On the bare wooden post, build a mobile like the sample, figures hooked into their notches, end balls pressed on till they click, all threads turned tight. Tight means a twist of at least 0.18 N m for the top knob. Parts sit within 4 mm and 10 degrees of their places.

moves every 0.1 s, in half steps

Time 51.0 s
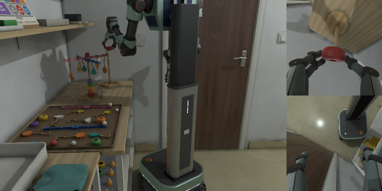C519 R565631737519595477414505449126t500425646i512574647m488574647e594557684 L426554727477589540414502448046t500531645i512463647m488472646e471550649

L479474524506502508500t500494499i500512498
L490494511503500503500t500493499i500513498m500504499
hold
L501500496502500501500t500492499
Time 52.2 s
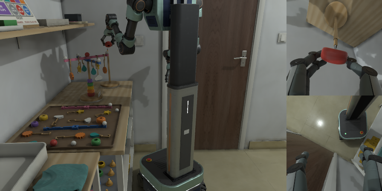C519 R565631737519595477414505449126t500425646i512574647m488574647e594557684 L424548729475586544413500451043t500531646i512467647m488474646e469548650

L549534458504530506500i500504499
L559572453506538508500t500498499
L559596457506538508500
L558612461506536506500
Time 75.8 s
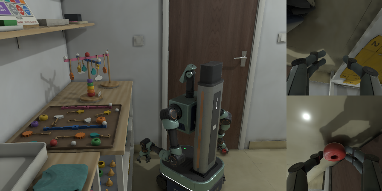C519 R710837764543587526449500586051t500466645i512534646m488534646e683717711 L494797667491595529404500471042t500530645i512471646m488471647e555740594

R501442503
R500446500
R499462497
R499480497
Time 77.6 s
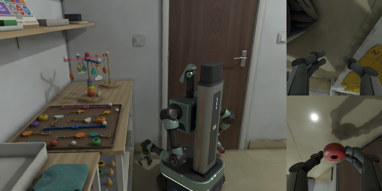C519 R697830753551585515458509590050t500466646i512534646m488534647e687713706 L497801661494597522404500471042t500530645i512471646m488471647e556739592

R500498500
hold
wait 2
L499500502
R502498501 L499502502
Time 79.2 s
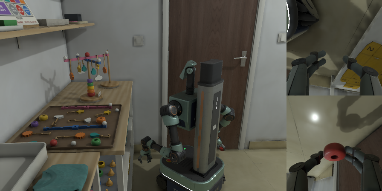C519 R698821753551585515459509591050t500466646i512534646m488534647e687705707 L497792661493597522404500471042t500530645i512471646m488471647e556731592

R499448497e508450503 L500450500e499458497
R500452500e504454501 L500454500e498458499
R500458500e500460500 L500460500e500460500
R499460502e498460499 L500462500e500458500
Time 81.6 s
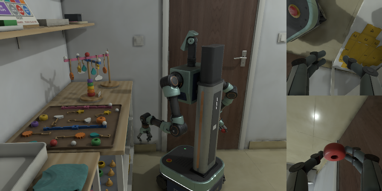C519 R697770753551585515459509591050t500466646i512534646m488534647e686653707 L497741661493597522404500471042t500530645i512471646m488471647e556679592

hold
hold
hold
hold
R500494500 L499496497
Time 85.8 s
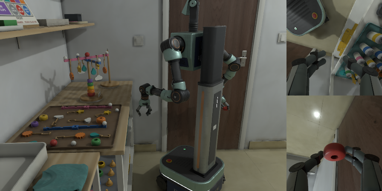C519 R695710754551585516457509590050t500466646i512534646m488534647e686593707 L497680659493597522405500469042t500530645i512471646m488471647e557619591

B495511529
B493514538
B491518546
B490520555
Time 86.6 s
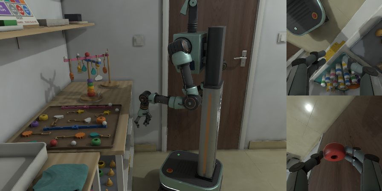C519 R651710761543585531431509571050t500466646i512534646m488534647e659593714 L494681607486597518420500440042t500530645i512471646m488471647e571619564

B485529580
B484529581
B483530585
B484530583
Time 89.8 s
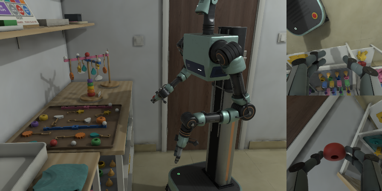C519 R522667721475547585429550451050t500466646i512534646m488534647e596593698 L542681511478597505477500403042t500530645i512471646m488471647e632619528

R419412465523482506500
R419410465523486508500
R425410467523490508500
R425404465522492510500
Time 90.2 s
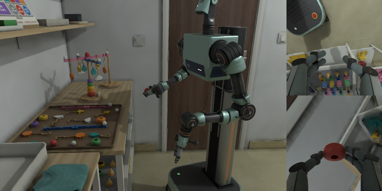C519 R505648714464531588431555453050t500466646i512534646m488534647e591597696 L542681511478597505477500403042t500530645i512471646m488471647e632619528

R431404467519494511500
R430402469519496513500
R431398472516498514500
R433396472514502515500
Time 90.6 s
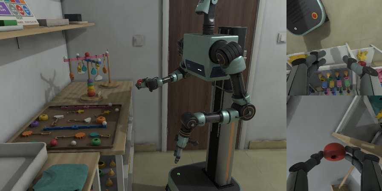C519 R490626707460516590427554458050t500466646i512534646m488534647e582602693 L542681511478597505477500403042t500530645i512471646m488471647e632619528

R436396476512504515500
R436394478510506514500
R436394482508506513500
R434392488505508515500
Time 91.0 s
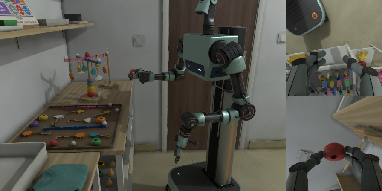C519 R476604703464507593420548465050t500466646i512534646m488534647e568607689 L542681511478597505477500403042t500530645i512471646m488471647e632619528

R434394494502508513500
R430392499499510510500
R430396505495510507500
R430398512492508506500
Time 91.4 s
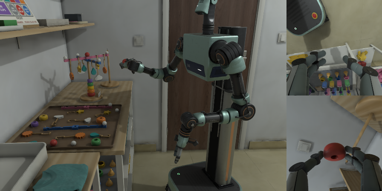C519 R461582704470507595414542470050t500466646i512534646m488534647e546606683 L542681511478597505477500403042t500530645i512471646m488471647e632619528

R432402519487506502500
R431404527484504498500
R434414532480502497500
R436416539477502494500
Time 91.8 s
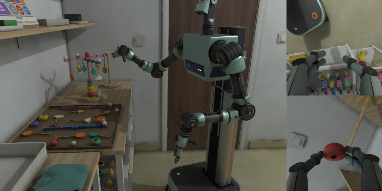C519 R445563710474521594414539468050t500466646i512534646m488534647e525596679 L542681511478597505477500403042t500530645i512471646m488471647e632619528

R437422546473498493500
R440432549469494491500
R444442550463492489500
R449452550459488490500
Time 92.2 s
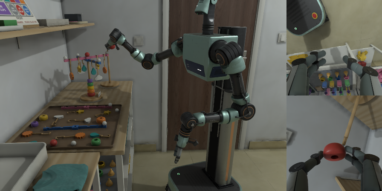C519 R432550720474545585418536456050t500466646i512534646m488534647e509578676 L542681511478597505477500403042t500530645i512471646m488471647e632619528

R454466547455482490500
R459476543450480493500
R465488532445476493500
R469500521442472497500
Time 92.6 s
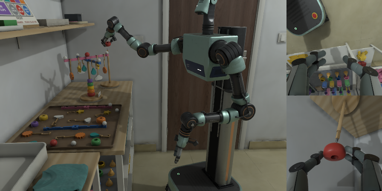C519 R423547728467575557429520433050t500466646i512534646m488534647e502556677 L542681511478597505477500403042t500530645i512471646m488471647e632619528

R482510504449476499500
R489514496459480503500
R496514494474488502500
R501510496489494500500
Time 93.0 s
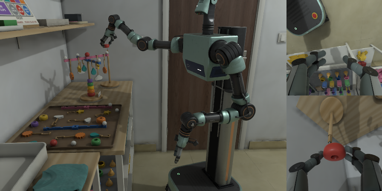C519 R420551728461587532438501422050t500466646i512534646m488534647e502545680 L542681511478597505477500403042t500530645i512471646m488471647e632619528

R502504494497498501500
R503500497
hold
hold
hold
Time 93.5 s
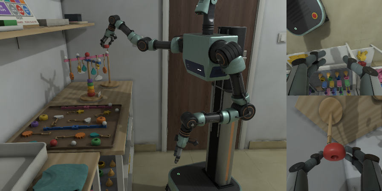C519 R420552727461586531438500422050t500466646i512534646m488534647e503546681 L542681511478597505477500403042t500530645i512471646m488471647e632619528

hold
R505496498
R506496496
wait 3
R506496500
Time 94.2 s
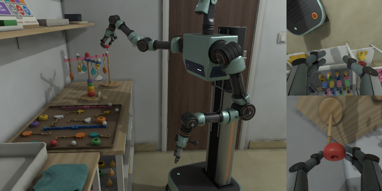C519 R420552727461586531438500422050t500466646i512534646m488534647e503546681 L542681511478597505477500403042t500530645i512471646m488471647e632619528

R508496503498500499500
R512498508
R516498510497500497500
R514498509
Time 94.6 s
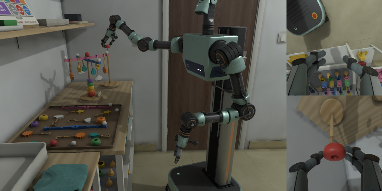C519 R422552729462587530438500422050t500466646i512534646m488534647e504546682 L542681511478597505477500403042t500530645i512471646m488471647e632619528

R509496505
hold
hold
hold
R504500499
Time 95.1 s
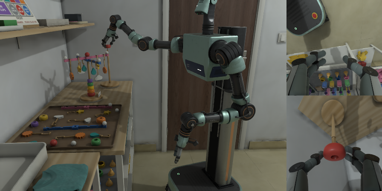C519 R423552730462588530438500422050t500466646i512534646m488534647e504545683 L542681511478597505477500403042t500530645i512471646m488471647e632619528

R504504499
R502514501
R502524501t500510498i500494500
R503534499
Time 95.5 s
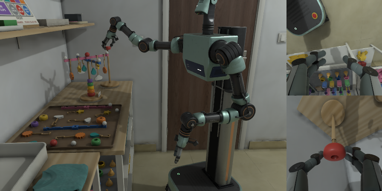C519 R423555730462588529438500422050t500466646i512534646m488534647e505548684 L542681511478597505477500403042t500530645i512471646m488471647e632619528

R504540499
R504538499
R503534499
R503538497
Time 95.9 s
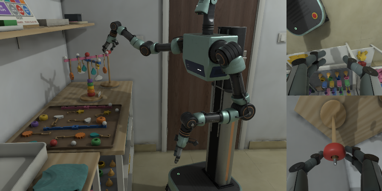C519 R423565730462588530438500422050t500466646i512534647m488534647e507554687 L542681511478597505477500403042t500530645i512471646m488471647e632619528

R503546497
R503562499
R503576499
R503582499
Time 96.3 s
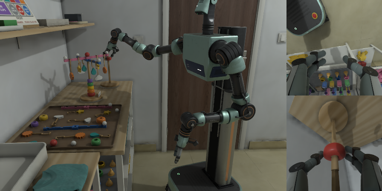C519 R423580730462588530438500422050t500466646i512534647m488534647e512562690 L542681511478597505477500403042t500530645i512471646m488471647e632619527

R503582499
R503582499
R503584499
R503586499
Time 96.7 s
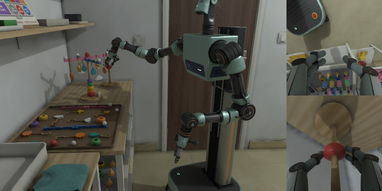C519 R423599730462588530438500422050t500466646i512534647m488534647e518570693 L542681511478597505477500403042t500530645i512471646m488471647e632619527

R503586499
R503584499
R503584499
R503580499
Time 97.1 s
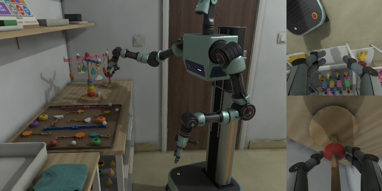C519 R423617730462588529438500422050t500466646i512534647m488534647e521576692 L542681511478597505477500403042t500530645i512471646m488471647e632619527

R503570499
R504554499500500500500
R503536499
R503520497
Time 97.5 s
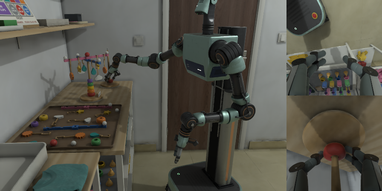C519 R423628730462588529438500422050t500466646i512534647m488534647e521580690 L542681511478597505477500403042t500530645i512471646m488471647e632619527

R503508499
R503500499
hold
R503498499
hold
Rt500508498i500495499m500493499
Rt500503500i500498500m500498500
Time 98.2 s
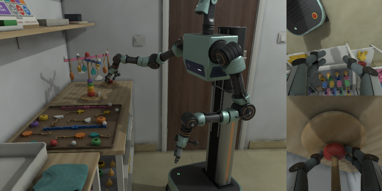C519 R423629730462588529438499422051t500466645i512534647m488534647e521581690 L542681511478597505477500403042t500530645i512471646m488471647e632619528

Rt500499500i500501500m500501500
Rt500498500i500502500m500502500
Rt500497500i500504500m500503500
Rt500496500i500505500m500504500
Rt500492500i500510500m500507500
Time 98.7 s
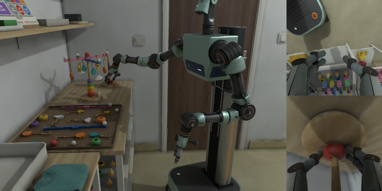C519 R423629730462588529438500422059t500462646i512537647m488538647e521581690 L542681511478597505477500403042t500530645i512471646m488471647e632619528

Ri500510500
Ri500509500
Ri500506500
hold
Ri500502500
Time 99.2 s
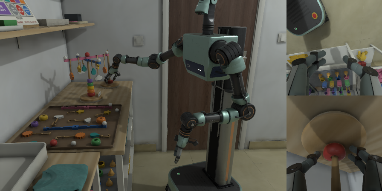C519 R423629730462588529438500422072t500456646i512547647m488543647e521581690 L542681511478597505477500403042t500530645i512471646m488471647e632619528

Ri500501500
Ri500499500
hold
R503496499t500501500i500497500m500499500
R508488496i500499500
R515478493t500505500i500497500m500496500
R527458484t500508499i500494500m500494499
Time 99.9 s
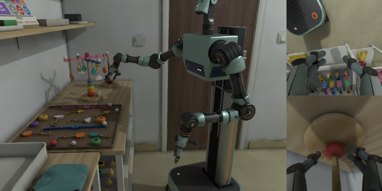C519 R425627729462588529438500422067t500459646i512545647m488541647e523581692 L542681511478597505477500403042t500530645i512471646m488471647e632619528

R537442473t500500499i500497500m500499500
R542430466499500502500t500497500i500498500m500502500
R538422465
R522406467496498505500
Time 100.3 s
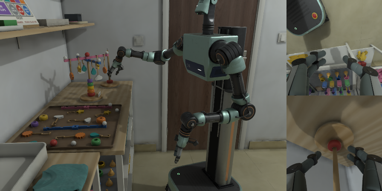C519 R432612722461587529438499422066t500458645i512542647m488541647e533576702 L542681511478597505477500403042t500530645i512471646m488471647e632619527

R503392473495498509500
R492378476492496512500
R490374475492494512500
R493370472493490513500
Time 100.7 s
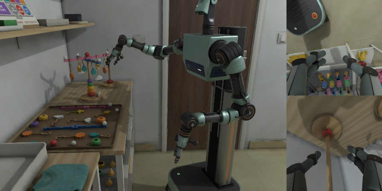C519 R430586717453585523441490420067t500457645i512542647m488541647e532566706 L542681511478597505477500403042t500530645i512471646m488471647e632619527

R498376463495486513500
R504380453495482515500
R506384441497478516500
R508394429499472515500
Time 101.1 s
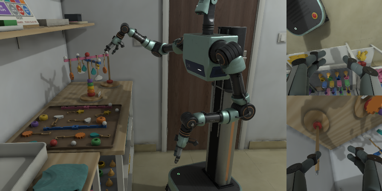C519 R430564708443581515453482414067t500457645i512542647m488541647e530560706 L542681511478597505477500403042t500530645i512471646m488471647e632619528

R508406418504466514500
R507420403506460513500
R505434394508458513500
R504448385512456515500
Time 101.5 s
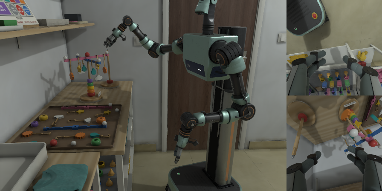C519 R431545685432573498484483403067t500457645i512542647m488541647e523560701 L542681511478597505477500403042t500530645i512471646m488471647e632619528

R502460378514454515500
R499474377512454515500
R497482374511454517500
R496492372513456517500
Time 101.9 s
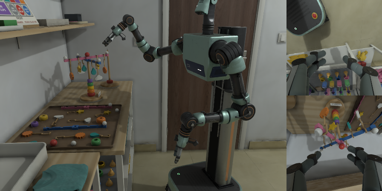C519 R430540658427566481519493402067t500457645i512542647m488541647e514566690 L542681511478597505477500403042t500530645i512471646m488471647e632619528

R496498373511458517500
R493504375509458516500
R491510374507460515500
R491518376505462515500
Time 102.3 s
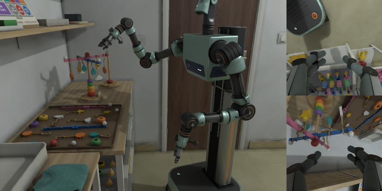C519 R428542630428560464548504412067t500457645i512542647m488541647e506575673 L542681511478597505477500403042t500530645i512471646m488471647e632619528

R488524377506464513500
R485534378505468510500
R484542382504470506500
R482550388505472504500
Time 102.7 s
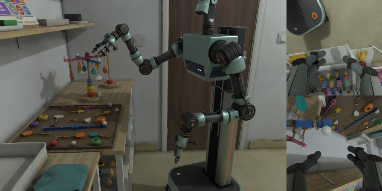C519 R425550604435557449567510426067t500457645i512542647m488541647e503583651 L542681511478597505477500403042t500530645i512471646m488471647e632619528

R483558392504474501500
R485566397505478498500
R486574400508480494500
R491580406509480493500
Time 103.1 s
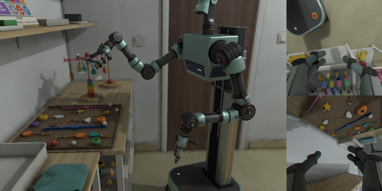C519 R421566582446561442578512439067t500457645i512542647m488541647e505587632 L542681511478597505477500403042t500530645i512471646m488471647e632619528

R496588409510480491500
R500592415512482489500
R508594418513482488500
R514596422514482486500
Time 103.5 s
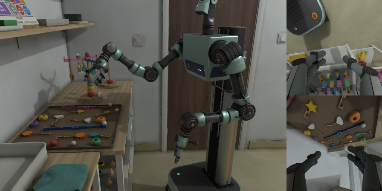C519 R422586563460571441587509452067t500457645i512542647m488541647e509588618 L542681511478597505477500403042t500530645i512471646m488471647e632619528

R518598430515482486500
R526604433515480486500
R533602442515480486500
R539600448518482485500
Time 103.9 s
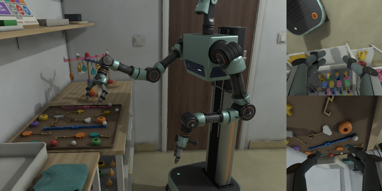C519 R428609549477581446594505466067t500457645i512542647m488541647e512588610 L542681510478597505477500403042t500530645i512471646m488471647e632619528

R541592457518482485500
R534568470512486489500
R526544481507490492500
R512518496
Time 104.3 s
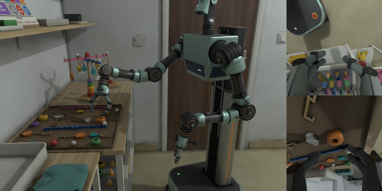C519 R435623543488587451597500475067t500457645i512542647m488541647e513586605 L542681510478597505477500403042t500530645i512471646m488471647e632619528

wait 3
R502498501
hold
R501498503
hold
hold
R501498503
hold
hold
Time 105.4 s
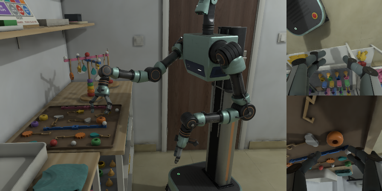C519 R435623544488587451597500475067t500457645i512542647m488541647e513586605 L542681510478597505477500403042t500530645i512471646m488471647e632619528

R504502501
R504510501
R506520502
R507528505
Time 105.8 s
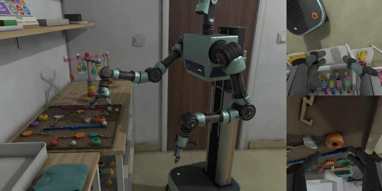C519 R435627544488587451597500475067t500457645i512542647m488541647e514587605 L542681510478597505477500403042t500530645i512471646m488471647e632619528

R505530504
R503528503
R501526503
R502524501
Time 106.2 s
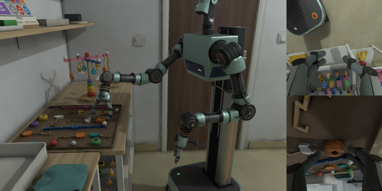C519 R435633544488587451597500475067t500457645i512542647m488541647e515589606 L542681510478597505477500403042t500530645i512471646m488471647e632619528

R502516501
R502508501
R503502503
hold
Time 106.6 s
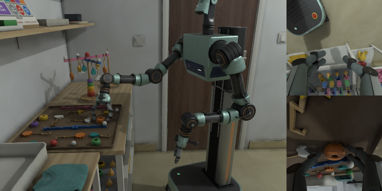C519 R435635544488587451597500475067t500457645i512542647m488541647e515589606 L542681510478597505477500403042t500530645i512471646m488471647e632619528

R501498503
hold
R502498501t500504500i500496500m500496500
Rt500512500i500488500m500488500
Rt500512500i500488500m500488500
Rt500511500i500488500m500489500
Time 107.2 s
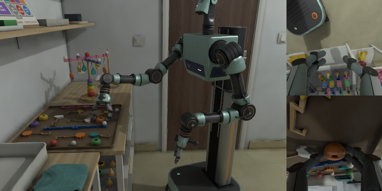C519 R435635544488587451597500475049t500466646i512534647m488533647e515589606 L542681510478597505477500403042t500530645i512471646m488471647e632619528

Rt500503499i500497499m500497499
Rt500506498i500496499m500496499
Rt500510497i500494498m500494498
Ri500494499
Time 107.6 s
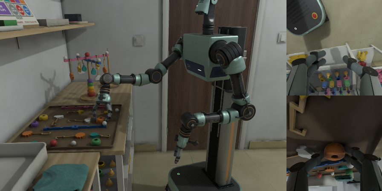C519 R435635544488587451597500475046t500468645i512532646m488531646e515589606 L542681510478597505477500403042t500530645i512471646m488471647e632619528

Rt500510498i500492499m500492499
R502492501
R502486501
R502470501502500501500
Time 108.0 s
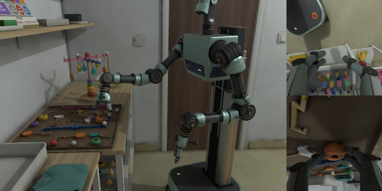C519 R436634544488587452597500475045t500468645i512531646m488531647e515589606 L542681510478597505477500403042t500530645i512471646m488471647e632619528

R501452503
R495432507
R491420514499504502500
R480406527501510504500
